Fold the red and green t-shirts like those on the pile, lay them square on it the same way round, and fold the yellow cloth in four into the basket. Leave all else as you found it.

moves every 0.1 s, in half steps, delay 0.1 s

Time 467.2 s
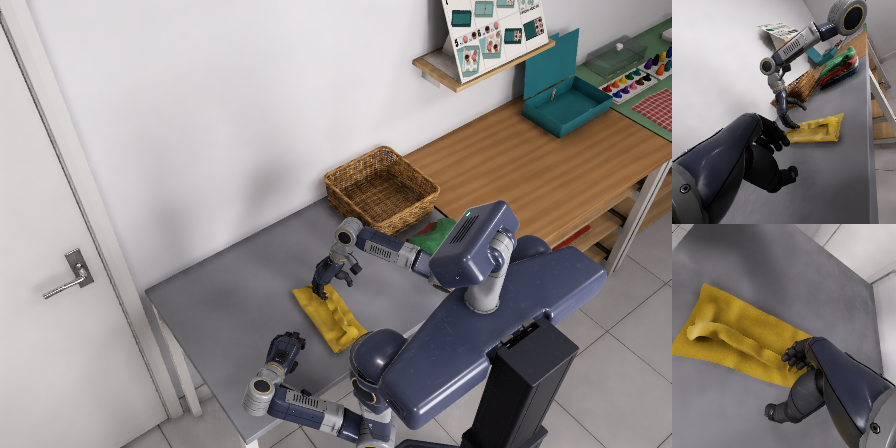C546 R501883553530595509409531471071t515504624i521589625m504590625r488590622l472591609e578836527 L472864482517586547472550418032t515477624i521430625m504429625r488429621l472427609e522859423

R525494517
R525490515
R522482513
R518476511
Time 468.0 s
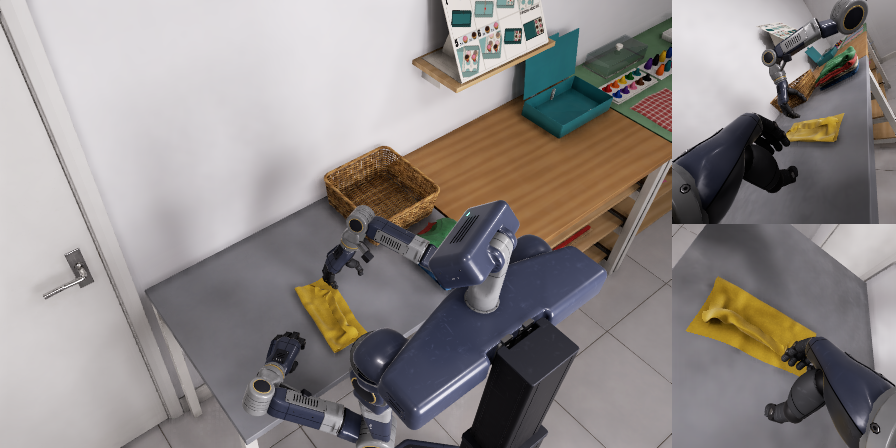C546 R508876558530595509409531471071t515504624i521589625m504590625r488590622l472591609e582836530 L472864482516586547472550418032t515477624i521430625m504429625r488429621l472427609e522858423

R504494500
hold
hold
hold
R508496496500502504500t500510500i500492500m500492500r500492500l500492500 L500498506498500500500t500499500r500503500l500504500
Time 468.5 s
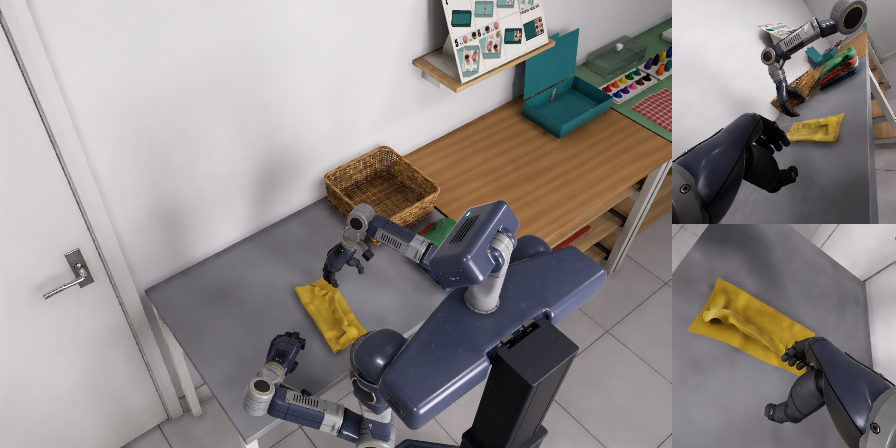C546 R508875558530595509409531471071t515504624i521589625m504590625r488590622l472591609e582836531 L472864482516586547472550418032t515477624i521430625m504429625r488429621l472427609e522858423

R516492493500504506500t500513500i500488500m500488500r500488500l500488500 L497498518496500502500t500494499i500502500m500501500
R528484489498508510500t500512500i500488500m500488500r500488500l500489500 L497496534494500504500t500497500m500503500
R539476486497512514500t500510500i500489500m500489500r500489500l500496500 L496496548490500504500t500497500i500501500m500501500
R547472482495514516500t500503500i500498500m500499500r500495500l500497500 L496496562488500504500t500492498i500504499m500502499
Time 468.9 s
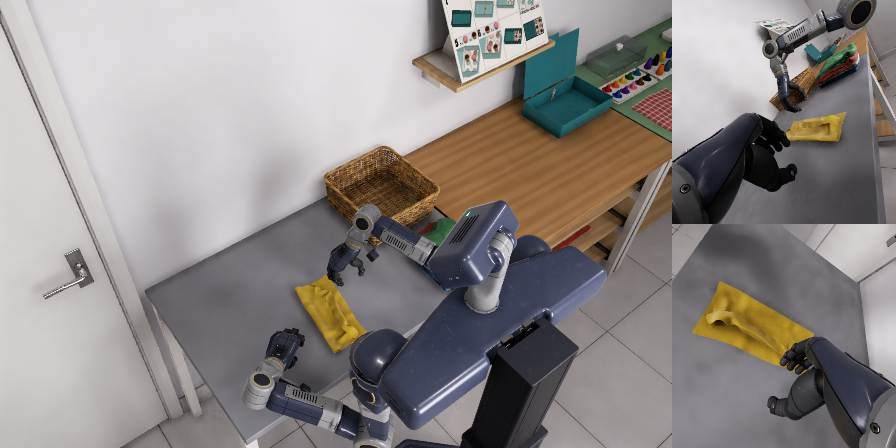C546 R512873556524597507407525475045t515517624i521577625m504577625r488577622l472578609e589841527 L471863488515589544471547416027t515473624i521432625m504431625r488432621l472431609e519858426

R551472480495516518500t500499500i500497500m500497500l500497500 L497496570488500506500t499500500i500501500m500500501
R547478478495514518500t500499500i500499500m500499500r500498500l500497500 L499498572486500507500t500495499i500503500m500502500
R541484476495512514500t500506499i500495499m500497499l500498500 L503498572486500505500t500503501i500498500m500499500
R531490477498508512500t500503500i500498500m500498500r500499500 L507498572488500506500t501495499i500503499m500501499e482490545
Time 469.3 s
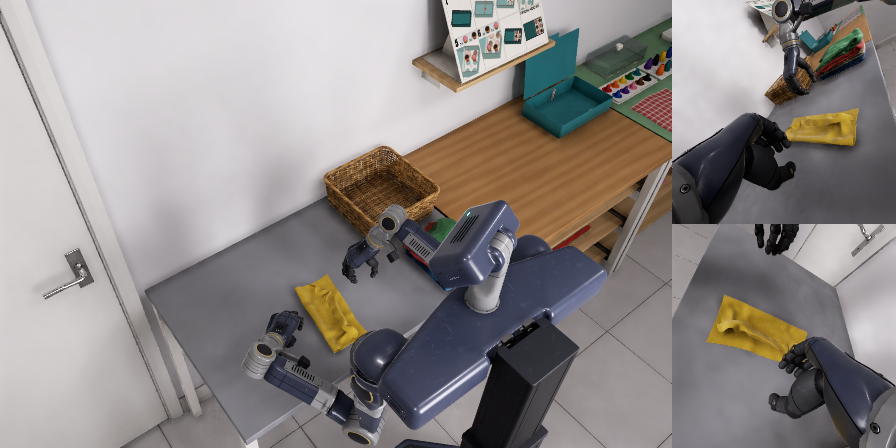C546 R522868552512599502402512485040t515518624i521573625m504573625r488572622l472575609e598849518 L470864503512593534469536412021t515469623i521434625m504432625r488432621l472431609e513857434

R523494481498506510500t500503500i500498500 L513502571488502506500t500504501i500499500m500501500
R519496483498506508500t500508499i500495500m500497500 L517506571488502506500i500499501m500501501
R517496485500506508500t500502500i500499500m500499500 L519508569488500506500
R515496485500504508500t500498500i500502500 L521512567488500506500
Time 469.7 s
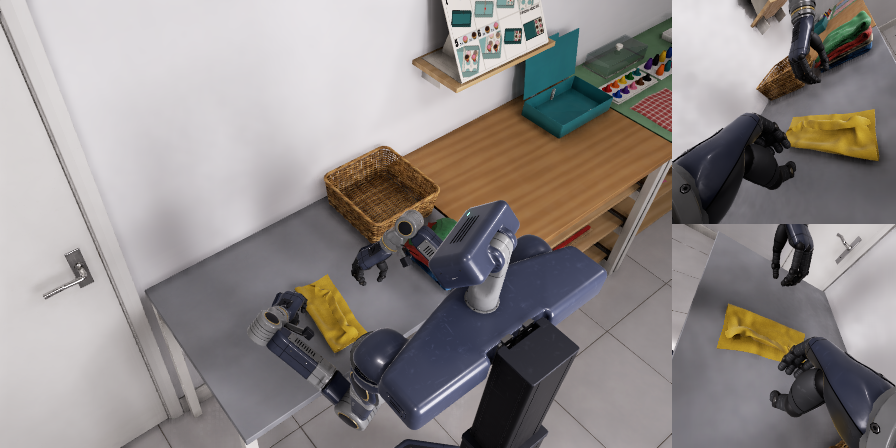C546 R526867548504600500401504490028t515526624i521568625m504570625r488572622l472574609e602853511 L473865519509597524467526409024t515472624i521433625m504433625r488432621l472431609e510854443

R515496485500502506500m500501500 L523514567488500506500
R513498486500502506500i500502500 L523516567490500506500
R513498486500504506500 L523520565490500506500
R513498484498504506500 L524526561490500506500
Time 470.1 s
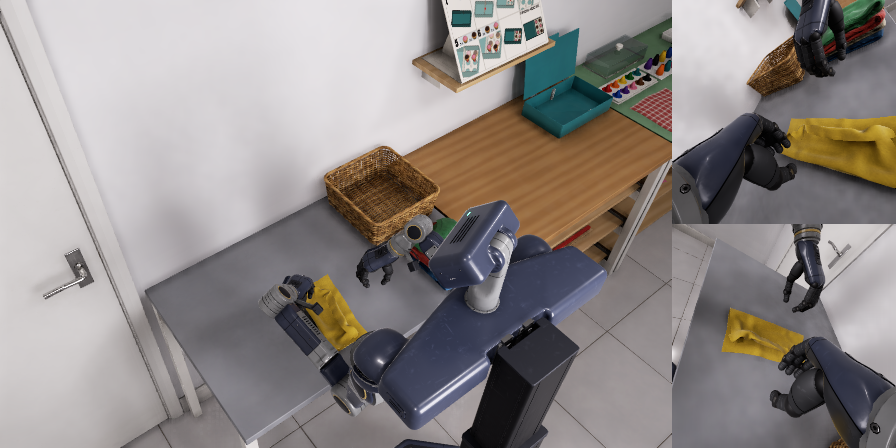C546 R529866545499600500400499493034t515522624i521571625m504571625r488572622l472574609e604855505 L477869533506599515466516407025t515473624i521433625m504433626r488432621l472431609e509851451

R513498484498504506500 L524530559490500504500
R515498481500504506500 L522538551492502504500
R517500477500506508500 L518548539494500504500
R517498479 L511552520
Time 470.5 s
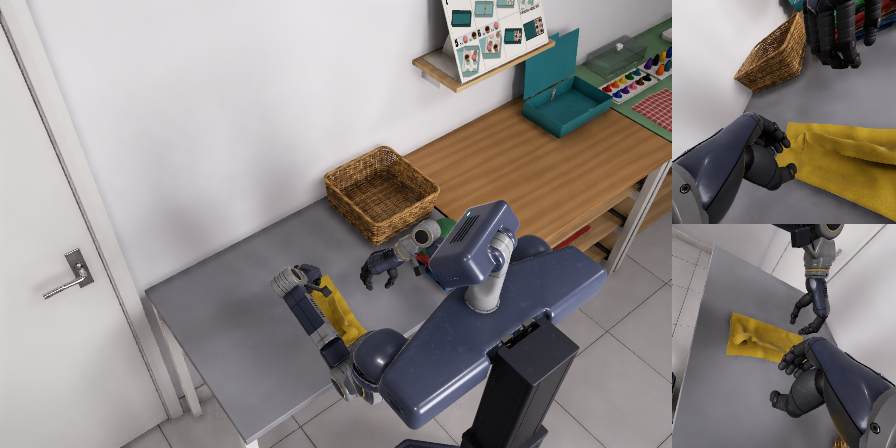C546 R532866541494600500400494496034t515522624i521571625m504571625r488572622l472574609e606857498 L482877546503600507465507407025t515473624i521433625m504433626r488432621l472431609e508848457

R513498482500504504500 L504550504
R508500488 L500538498
R504500492 L498524496
hold
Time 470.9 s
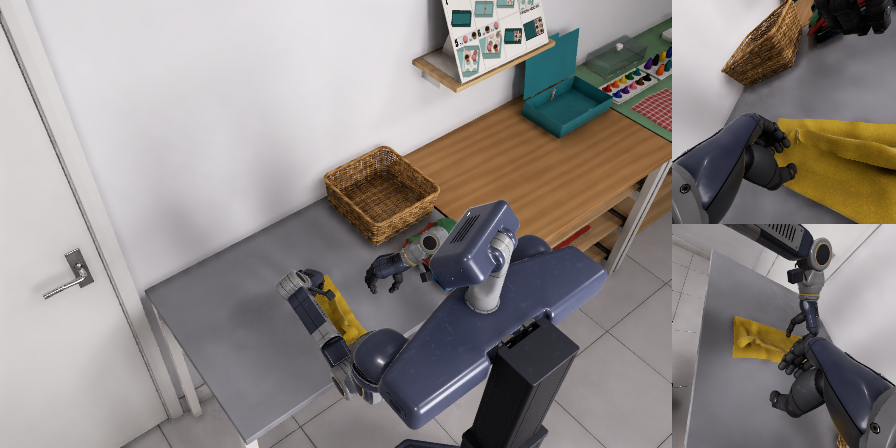C546 R534866538491600500400491499034t515522624i521571625m504571625r488572622l472574609e607858493 L483886547502600506465507406025t515473624i521433625m504433626r488432621l472431609e509849456

L500502498
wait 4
L500498498
R500500496
hold
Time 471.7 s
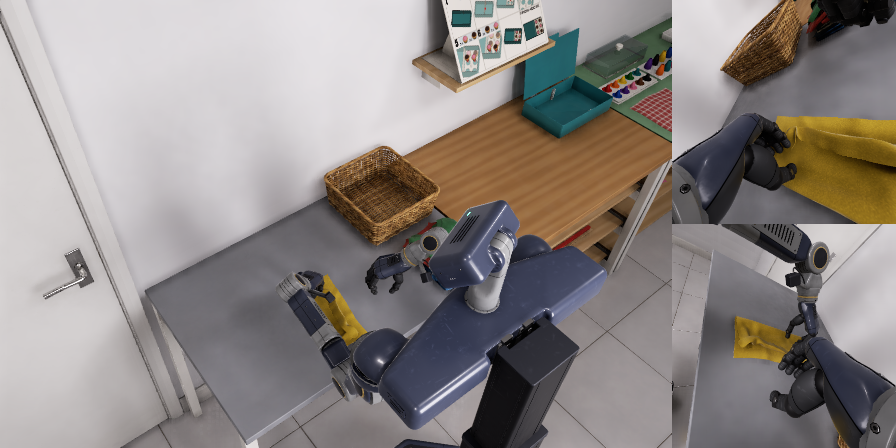C546 R534866538491600500400491499034t515522624i521571625m504571625r488572622l472574609e607858493 L483887547502600506465507406025t515473624i521433625m504433626r488432621l472431609e509849456

L500498496
hold
L500498498
L500502500
L500508500
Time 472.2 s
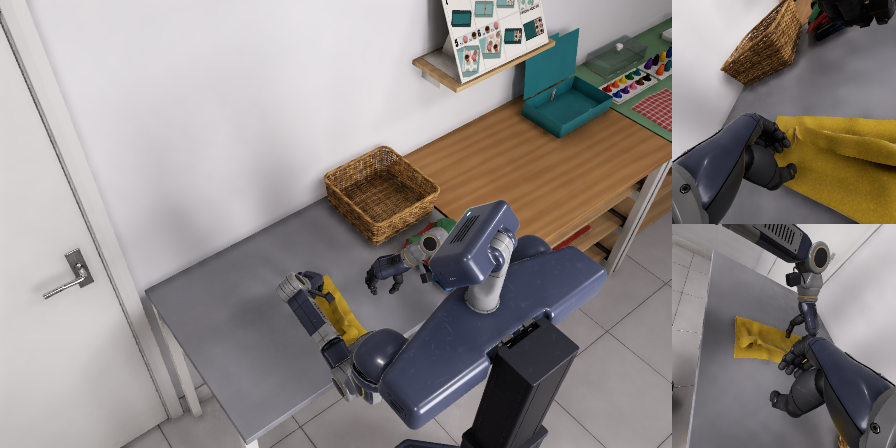C546 R534866538491600500400491499034t515522624i521571625m504571625r488572622l472574609e607858493 L483887547502600506465507406025t515473624i521433625m504433626r488432621l472431609e509849456

L500508498
L500504498
L500502498
L502502498
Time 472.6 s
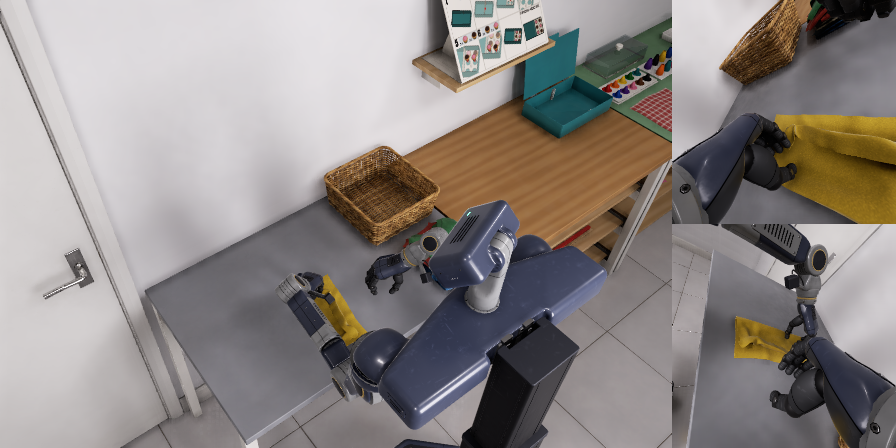C546 R534866538491600500400491499034t515522624i521571625m504571625r488572622l472574609e607858493 L482889547502600506465507406025t515473624i521433625m504433626r488432621l472431609e509849456

hold
L502502498500502500500t500501501
hold
L500502498
hold
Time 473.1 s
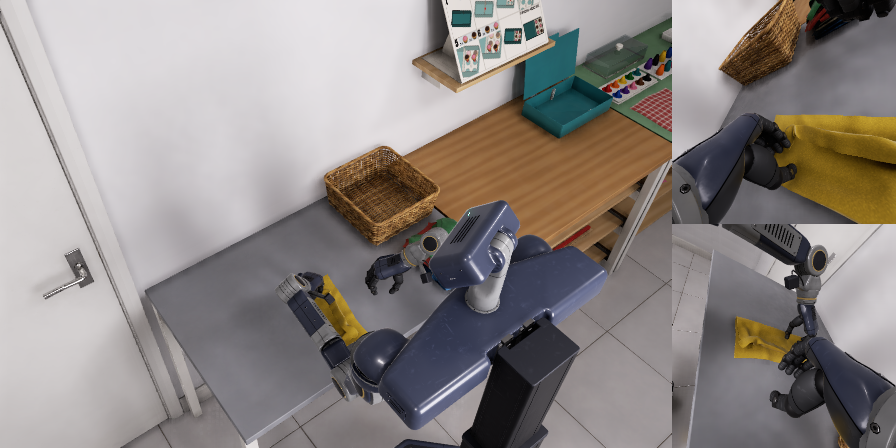C546 R534866538491600500400491499034t515522624i521571625m504571625r488572622l472574609e607858493 L482888547502600506465507407025t515473625i521433625m504433626r488432621l472431609e508849456

Lt500501500
hold
L502502498502500498500t500510500i500493500m500493500r500493500l500492500
L502502500504498498500t500521499i500484500m500485500r500488501l500485500
L500502502504498498500t500532498i500478500m500482500r500482501l499479499
L502502502t500539496i500475500m500479501r500476500l500478496
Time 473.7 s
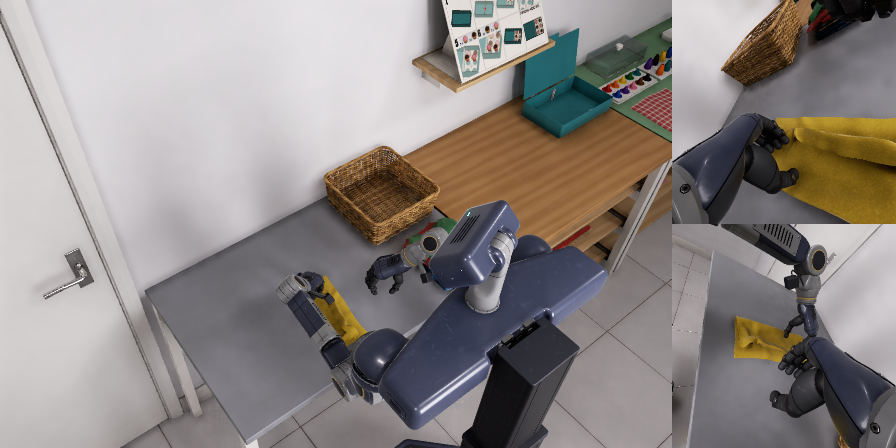C546 R534866538491600500400491499034t515522624i521571625m504571625r488572622l472574609e607858493 L483888548503600509466509407067t515496624i521413626m504416626r488416623l471411609e509849456

L502502502498500500500t501539491i500480499m500477500r500478500l500482493
L504502504t501528490m500481499r500485499l500488494
L504500504t501512494i500493499r500491499l500494497
L504498504500500502500t499491504r500495499
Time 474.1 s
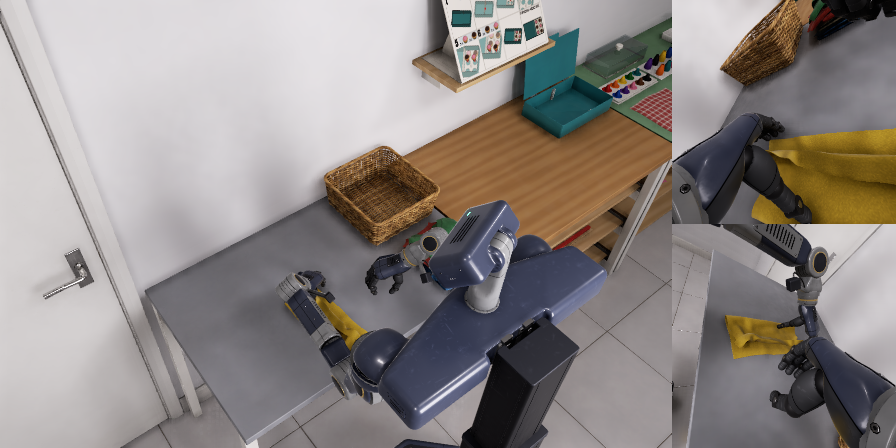C546 R534866538491600500400491499034t515522624i521571625m504571625r488572622l472574609e607858493 L483889549503600507466508406096t516529615i521395624m504394625r488395622l472395602e508848457

L504498504498500502500t501485508
L504500504t499486507
L504500504
L504500506
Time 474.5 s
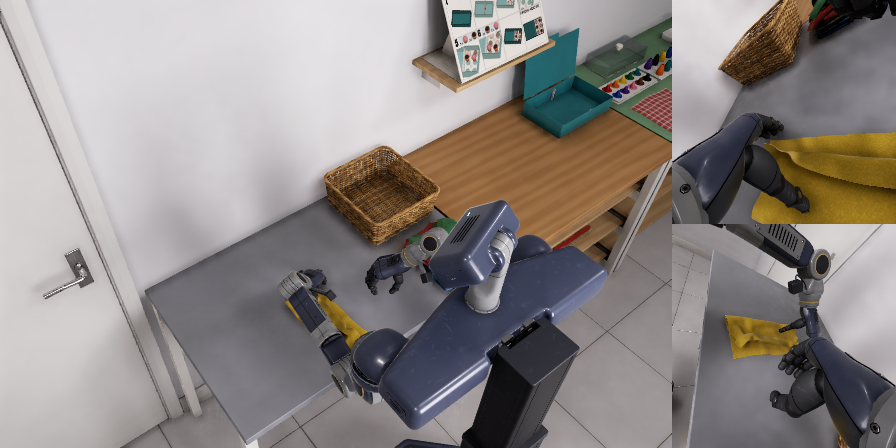C546 R534866538491600500400491499034t515522624i521571625m504571625r488572622l472574609e607858493 L484889550502600506466506406096t515515622i521394624m504394625r488394621l472396602e508848458

L504502506498500500500t500496501
L504500504
L504500504t500496501
L502500504
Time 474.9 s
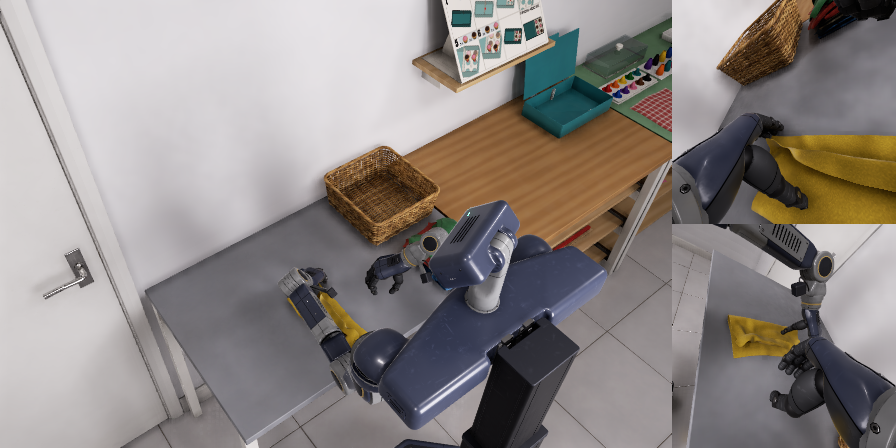C546 R534866538491600500400491499034t515522624i521571625m504571625r488572622l472574609e607858493 L484889552502600505466505406096t515513623i521394624m504394625r488394621l472396602e508847459

L502500504
L504500504500500500500
L504500504
L502498504
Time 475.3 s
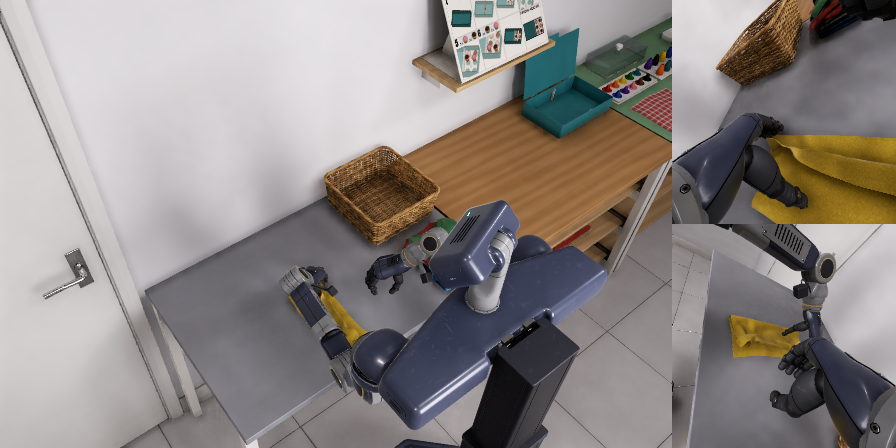C546 R534866538491600500400491499034t515522624i521571625m504571625r488572622l472574609e607858493 L485889553502600504466505406096t515512623i521394624m504394625r488394621l472396602e508846460

L502498504500500502500
L504500506
L504500504
L502500504t501498500
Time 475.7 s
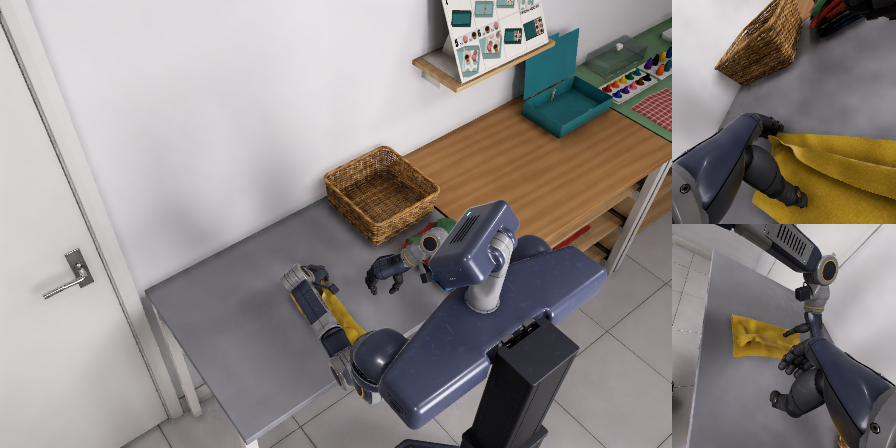C546 R534866538491600500400491499034t515522624i521571625m504571625r488572622l472574609e607858493 L485889554501600504465504406096t515511623i521394624m504394625r488394621l472396602e508845461

L502500504
L502500504
L504500504500500500500t500498500
L504500504t500498500
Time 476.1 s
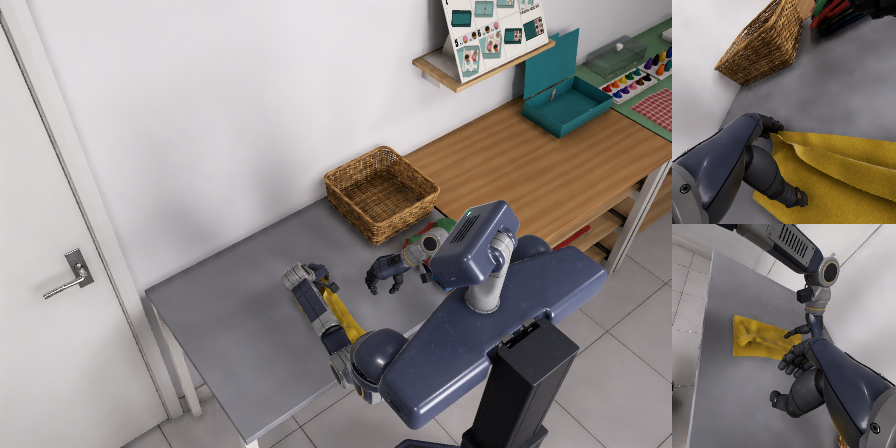C546 R534866538491600500400491499034t515522624i521571625m504571625r488572622l472574609e607858493 L485889556501600503465504406096t516510623i521394624m504394625r488394621l472396602e507845462

L502498504
L502500502t500498501
hold
Lt500500501
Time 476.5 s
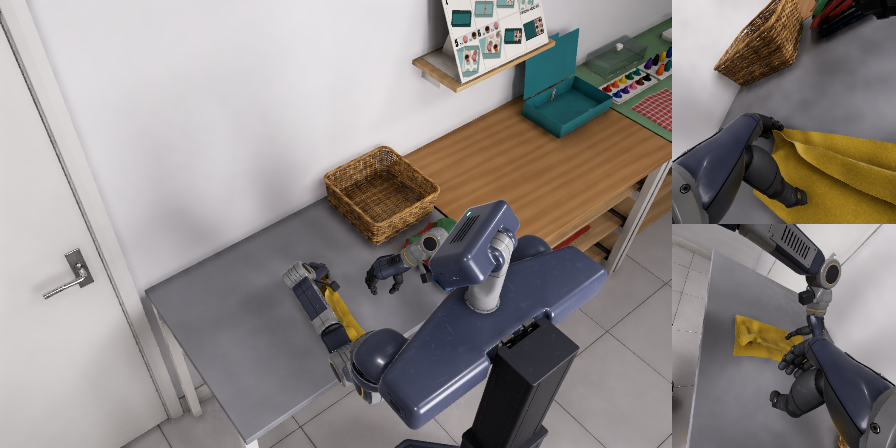C546 R534866538491600500400491499034t515522624i521571625m504571625r488572622l472574609e607858493 L486889557501600503465504406096t515509623i521394624m504394625r488394621l472396602e507844463

Lt500501500
Lt500500499
Lt500500499
Lt501499500
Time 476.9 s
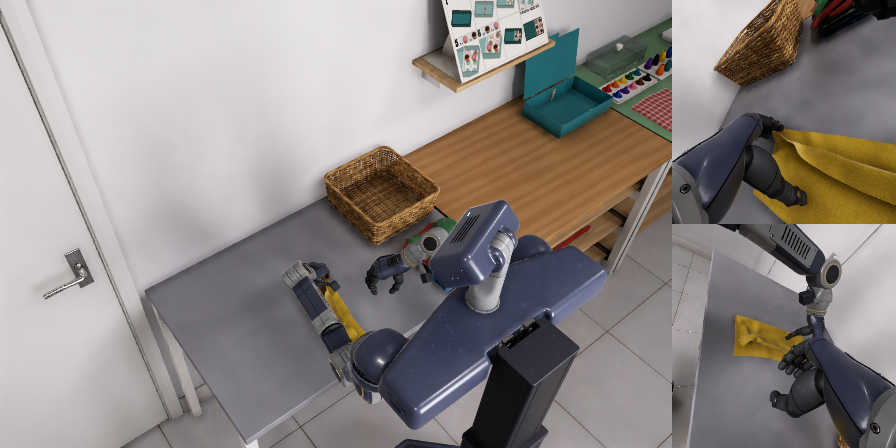C546 R534866538491600500400491499034t515522624i521571625m504571625r488572622l472574609e607858493 L486889557501600503465503406096t515509623i521394624m504394625r488394621l472396602e507844463

Lt501498501
hold
hold
hold
Lt501499500
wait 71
Lt502499500
hold
hold
Lt501500500
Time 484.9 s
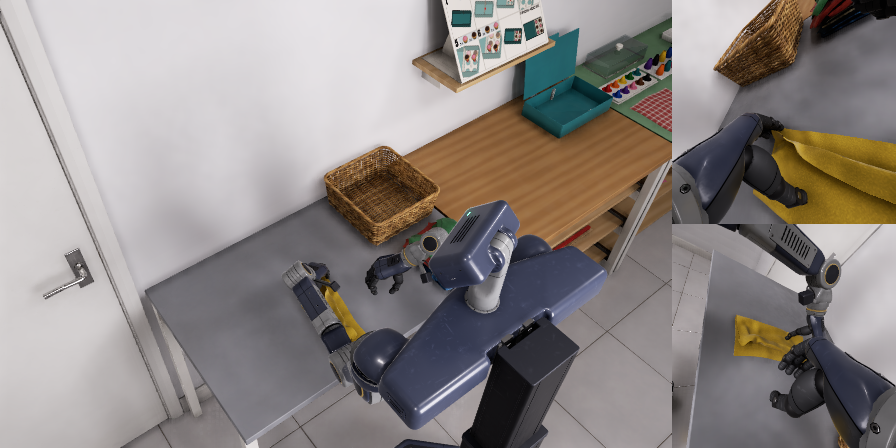C546 R534866538491600500400491499034t515522624i521571625m504571625r488572622l472574609e607858493 L486889557501600503465504406096t516509622i521394624m504394625r488394621l472396602e507844463

hold
Lt500499500
hold
hold
hold
hold
hold
Lt499500500
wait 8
R502498500 L500496500
R502498502500502502500 L500492500
R504496504 L502484500t499500501
R506496504502504500500 L502476502t499503501
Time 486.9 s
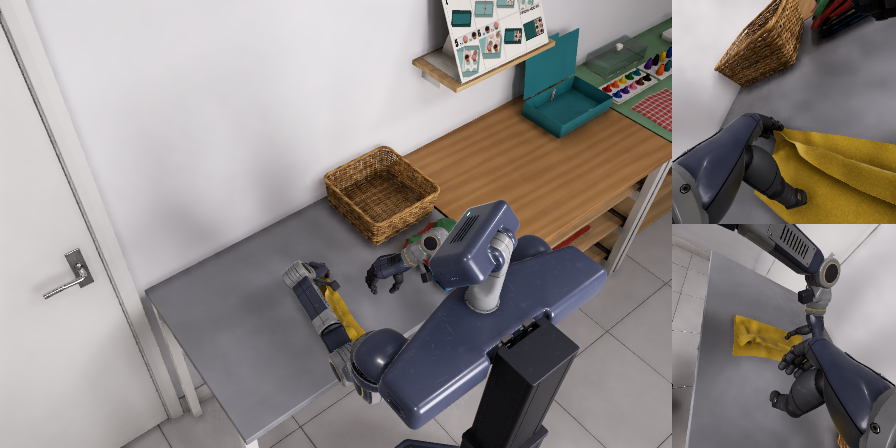C546 R534866539490600500400490500034t515522624i521571625m504571625r488572622l472574609e607858493 L486888557501600503466504406096t515509623i521394624m504394625r488394621l472396602e507844463

R506494508502504500500 L504472504t500503500
R506494508500504502500 L504470504t500502500
R506496508500504502500 L502470504
R506496508 L502474504
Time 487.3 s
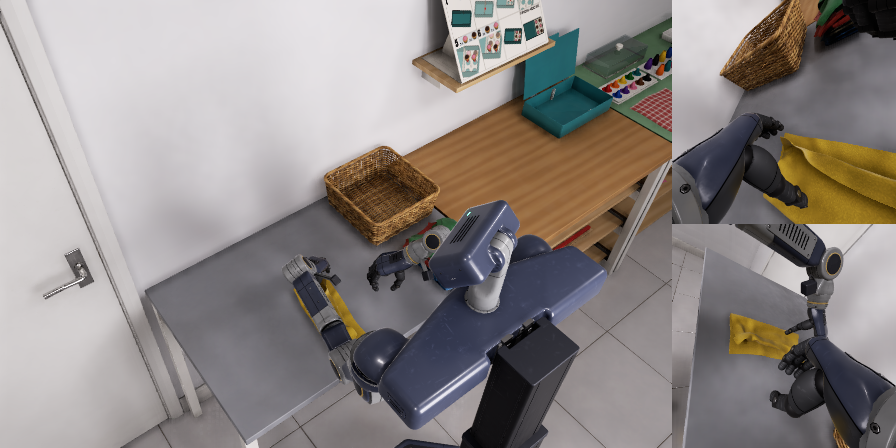C546 R535865541489599500401489503034t515522624i521571625m504571625r488572622l472574609e607858493 L486882558501600504466504406096t515512623i521394624m504394625r488394621l472396602e507843465

R506496504500502500500 L502482502
R504498502500502500500 L502490500
hold
L500496498
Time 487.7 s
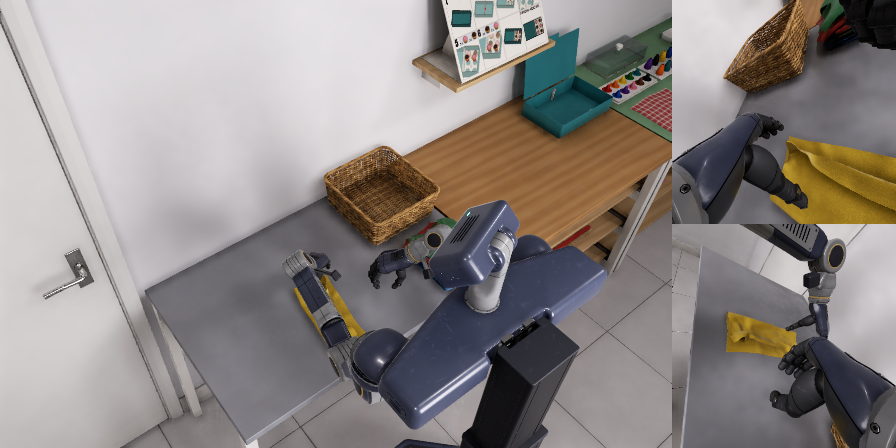C546 R536865542489599500401489504034t515522624i521571625m504571625r488572622l472574609e607858493 L487879559501600504465504406096t515512623i521394624m504394625r488394621l472396602e507842465

hold
hold
R500498498500502500500 L500496494500502500500t500496501i500508501m500504500r500505500l500503502
R502496500 L502494488500504500500t500489501i500516501m500512500r500513500l501509505
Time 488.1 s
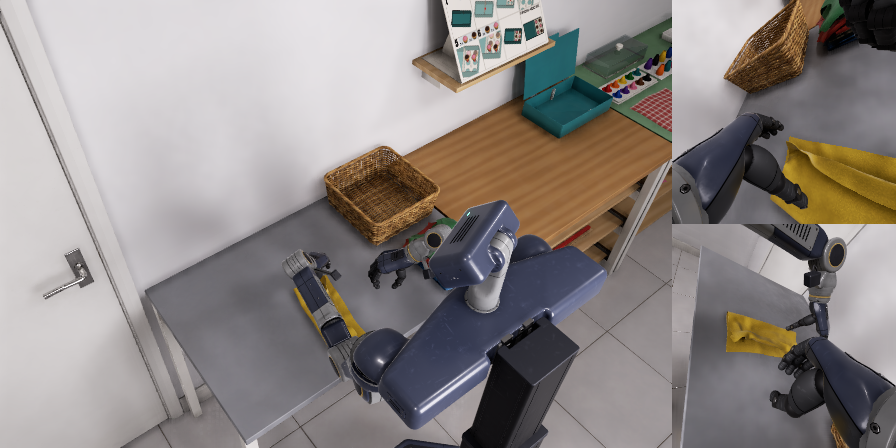C546 R536865542489599500401489505034t515522624i521571625m504571625r488572622l472574609e607858493 L486879558501600504465504406096t515511623i521397625m504395625r488395621l472396603e507842465

R504496504500502502500 L503490480500506498500t500489501i500515501m500512500r500513500
R506494508500504502500 L503484474502510498500t500488500i500512500m500512500r500513500l500509504
R506494510500506500500 L503482466502514498500t500488500i500512500m500512500r500513500l500509503
R506492510502508500500 L506482460502516498500t500488500i500512500m500512500r500512500l500509502
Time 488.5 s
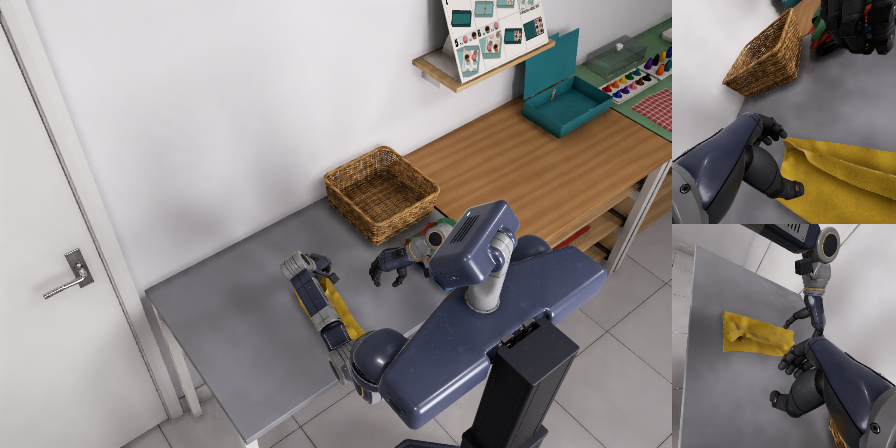C546 R537864544489599501401489507034t515522624i521571625m504571625r488572622l472574609e607858494 L487876553502600504458505409066t515495624i521416625m504411625r488413621l472409608e507844463

R506492512500508502500 L506482458502516498500t500488500i500512500m500512500r500512500l500513501
R506494512500508502500 L508484458502516498500t500489500i500512500m500512500r500512500l500512500
R508494512500508502500 L508486458502518498500t500490500i500512500m500512500r500512500l500511500
R508494512500508502500 L508490458502518498500t500490500i500505500m500512500r500512500l500511500
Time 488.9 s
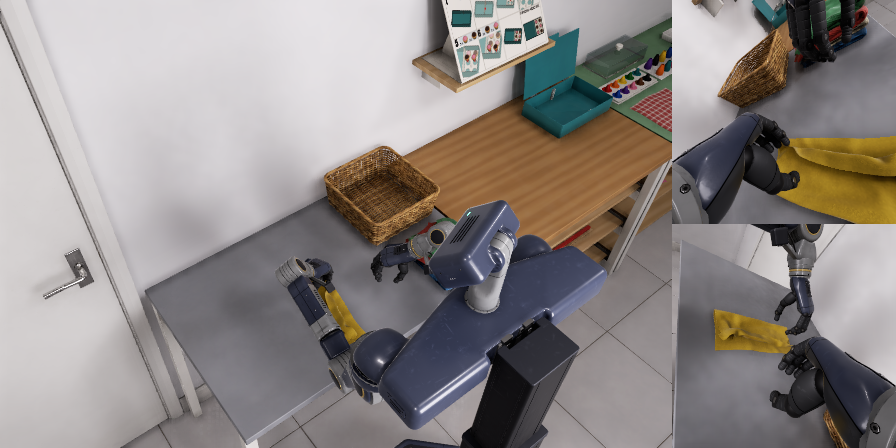C546 R538863547488599501402487513034t515522624i521571625m504571625r488572622l472574609e607858494 L489873545504600506447507415036t515481625i521432626m504427625r488429621l472425609e507847459

R506492512502508500500 L508490458502518498500t500490500i500506500m500511500r500505500l500511500
R506494510502506500500 L510492458502518498500t500491500m500505500r500504500l500505500
R506494510500506502500 L510494456502518498500t500496500m500503500l500503500
R506494510500508502500 L512498456500520498500t500499499i500502499
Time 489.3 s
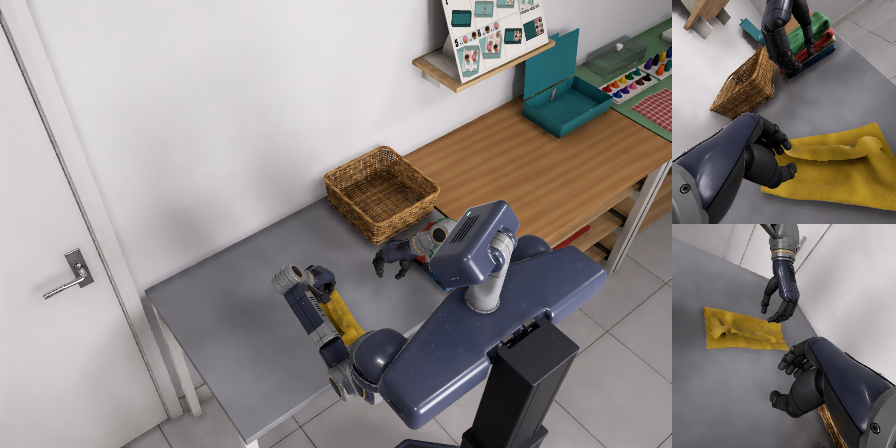C546 R539861550487599502403487519034t515522624i521571625m504571625r488572622l472574609e607857495 L491871536506600507436510424018t515471625i521438626m504437625r488436622l472434609e507849454

R506494510502508502500 L514498459500520498500t501494498i499504499m500503499
R506496510502506502500 L512500458502520498500t500498500i500499500m500501500
R506496508500506502500 L512504458502520498500
R504496508500506502500 L514506459502520498500
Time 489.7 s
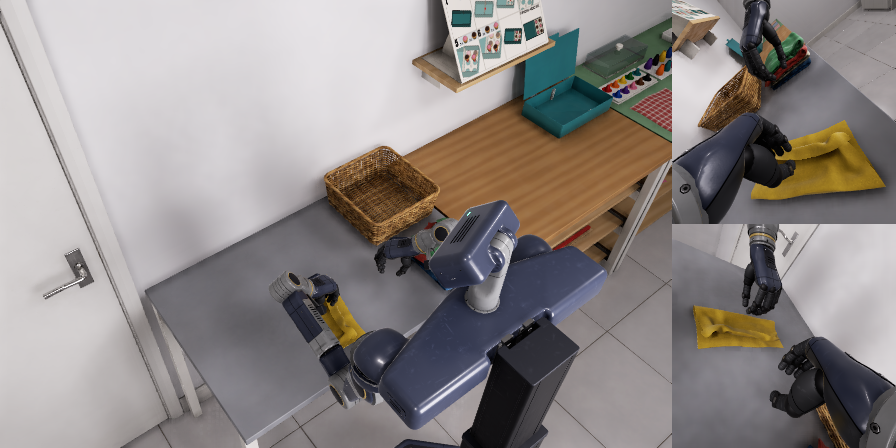C546 R540861552486599503404485524034t515522624i521571625m504571625r488572622l472574609e607857495 L493871527508599508425511434015t515468624i521438625m504438625r488437621l472435609e507851451

R504496506502506502500 L516508461500520498500
R504496506502506502500 L516510461500518496500
R504496506500504502500 L514514461500518496500
R504498506500504502500 L513518463500518498500
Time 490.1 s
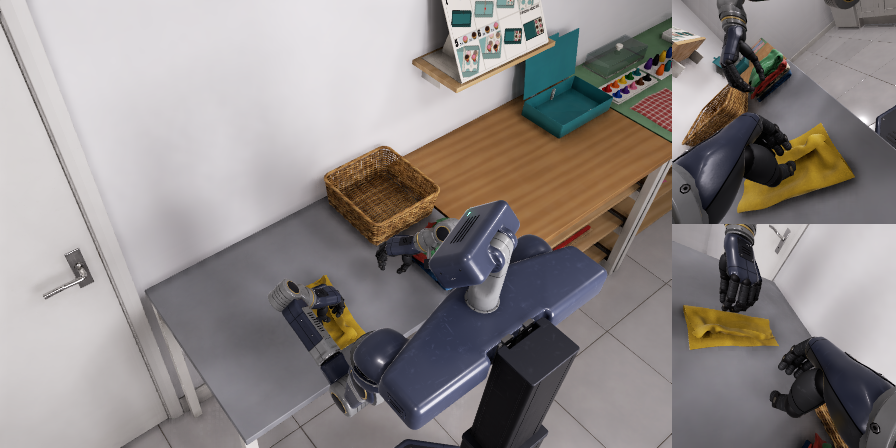C546 R541860554484599505405483527034t515522624i521571625m504571625r488572622l472574609e607858495 L496874518512599507417514446016t515469624i521437625m504438625r488437621l472435609e508853446

R504498506500506502500 L513520466502518498500
R504496506500506502500 L511526470502516498500
R504498506502506500500 L507532480
R504498506502504500500 L504538490
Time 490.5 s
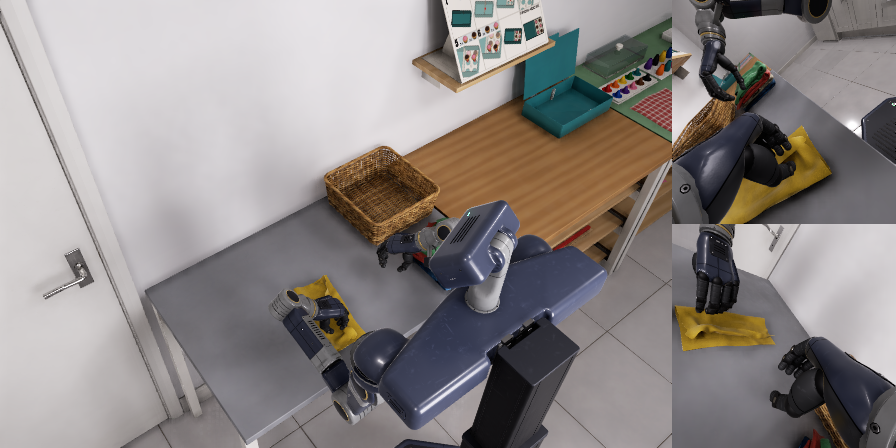C546 R541860556483598506407483532034t515522624i521571625m504571625r488572622l472574609e607858494 L499880512513599507412515455016t515469624i521437625m504438625r488437621l472435609e510855442

R502498504500502500500 L502538498
L500532500500502500500
R500500500 L500522498
L500512498
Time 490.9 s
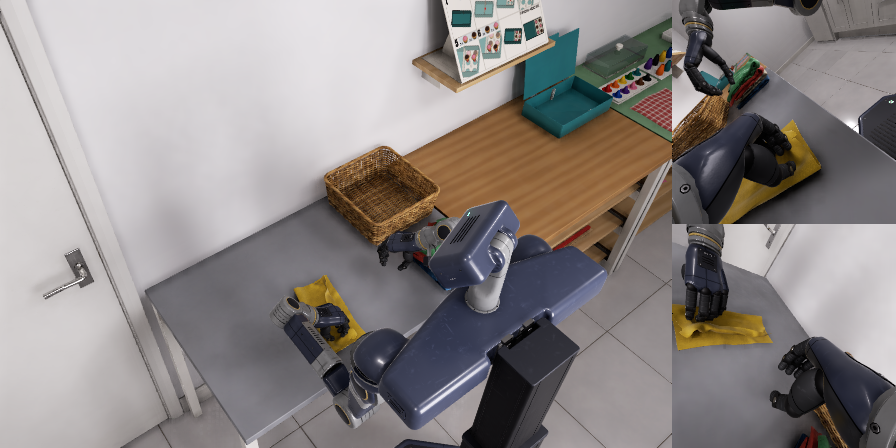C546 R541860557484598506407483533034t515522624i521571625m504571625r488572622l472574609e607857495 L499887512514599506412515456016t515469624i521437625m504438625r488437621l472435609e510855441

hold
hold
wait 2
L502502498
L502506498500498502500
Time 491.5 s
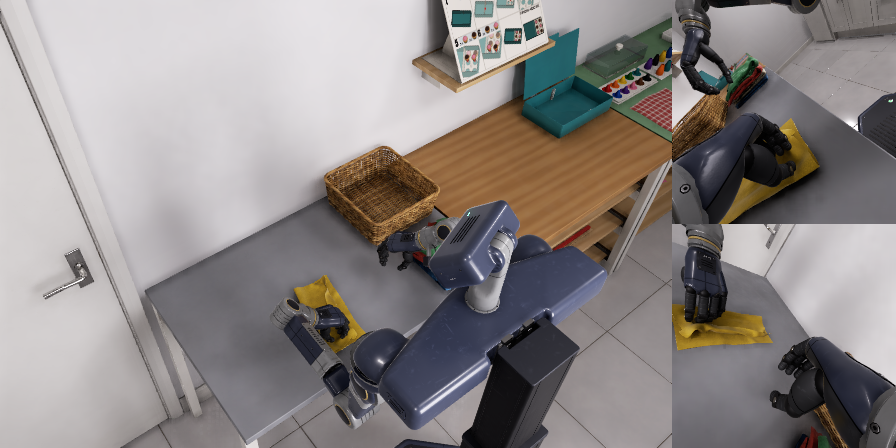C546 R541860557484598506407483532034t515522624i521571625m504571625r488572622l472574609e607857495 L499888512514599507412515456016t515469624i521437625m504438625r488437621l472435609e510855441

L502506498
L500504500
hold
Lt500501500
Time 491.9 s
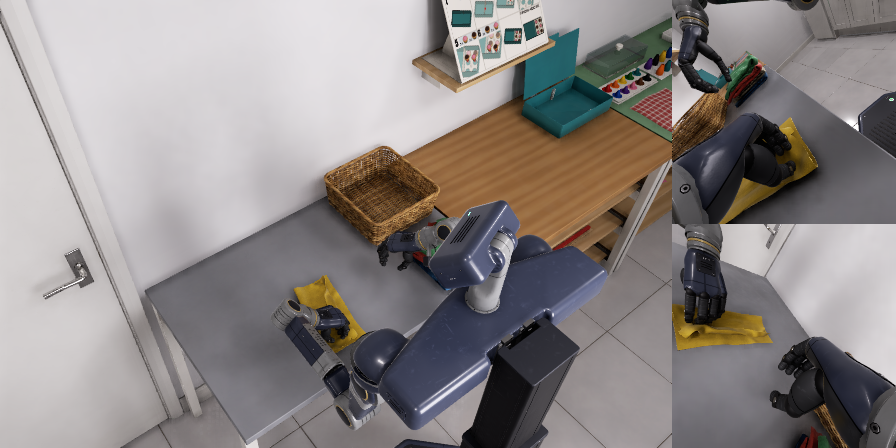C546 R541860557484598506407483532034t515522624i521571625m504571625r488572622l472574609e607857495 L499888512512599507412514455015t515468624i521437625m504438625r488437621l472435609e511855441

hold
hold
L502502498
Lt499502501
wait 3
Lt500511500i500492500m500491500r500492500l500492500
L504504500498502502500t500522500i500484500m500486500r500486500l500487500
L506504502496502504500t500534498i500477500m500481500r500480500l499478500
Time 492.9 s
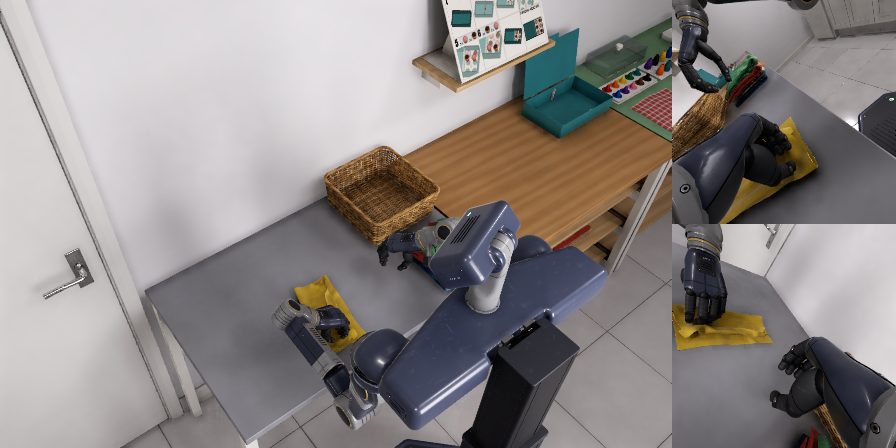C546 R541860557484598506407483532034t515522624i521571625m504571625r488572622l472574609e607857495 L499888513512599506412514455023t515471624i521433625m504433625r488432622l472430610e511855441

L504502500496500504500t500543496i500475500m500478500r500477500l499477497
L504504498498500504500t501545492i500478500m500475500r500478501l500480494
L504504498t502533491m500480500r500483500l502490496
R500498498 L504500500500500502500t502517493r500489499l501493497
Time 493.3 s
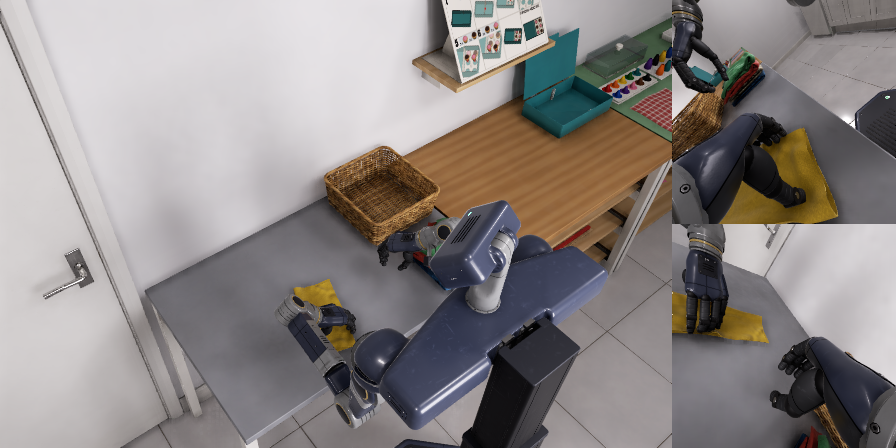C546 R541860557484598506407483532034t515522624i521571625m504571625r488572622l472574609e607858495 L500889513509600504411510456096t515520620i521402626m504404626r488404623l472404607e511855441

L506498500t500497501i500497499r500495499l500495497
L506500500500500502500t498489505
L506500502t498485506
L506500502498500502500t499489504
